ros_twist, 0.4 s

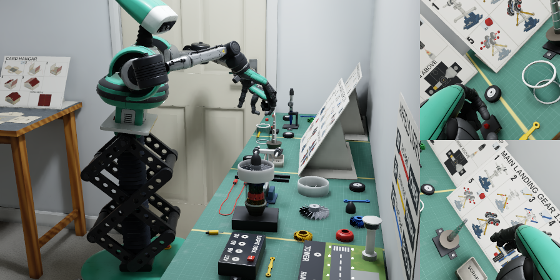R 479 -224 214, -1 0 -100, 97 26 -1, 96, tips 15 -12 123, 21 106 124, 4 106 125, -13 107 122, -28 104 102. L 526 116 82, 0 -2 -100, -92 39 -1, 10, tips 17 -30 107, 18 -65 107, 7 -43 74, -10 -40 66, -21 -39 60. Base. Camera 381 -1990 617, -4 96 -29, 100 3 -2

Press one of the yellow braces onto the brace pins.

right_twist: {linear: {x: 0.000, y: 0.000, z: 0.000}, angular: {x: 0.00, y: 0.00, z: 0.00}}
right_gripper: {position: 0.096}
right_thumb: {thumb_x: 0.000, thumb_y: 0.000, thumb_z: 0.000}
right_index: {index_x: 0.000, index_y: 0.000, index_z: 0.000}
right_middle: {middle_x: 0.000, middle_y: 0.000, middle_z: 0.000}
right_ring: {ring_x: 0.000, ring_y: 0.000, ring_z: 0.000}
right_little: {little_x: 0.000, little_y: 0.000, little_z: 0.000}
left_twist: {linear: {x: -0.031, y: -0.028, z: -0.152}, angular: {x: 0.01, y: 0.02, z: 0.48}}
left_gripper: {position: 0.009}
left_thumb: {thumb_x: 0.000, thumb_y: 0.000, thumb_z: 0.000}
left_index: {index_x: 0.000, index_y: 0.000, index_z: 0.000}
left_middle: {middle_x: 0.000, middle_y: 0.000, middle_z: 0.000}
left_ring: {ring_x: 0.000, ring_y: 0.000, ring_z: 0.000}
left_little: {little_x: 0.000, little_y: 0.000, little_z: 0.000}
cmd_vel: {linear: {x: 0.000, y: 0.000}, angular: {z: 0.000}}
